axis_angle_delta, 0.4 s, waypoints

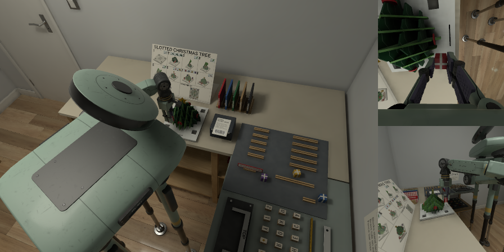R 473 196 116, 0 -1 -100, -97 -24 0, 25. Base. Camera -85 -498 1097, 45 45 -77, 63 -77 -9

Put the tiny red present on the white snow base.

position: -0.7 3.9 -4.9; rotation: 0.07 -0.01 1.00 5.6; gripper: 1.8
base: 0.0 0.0 0.0
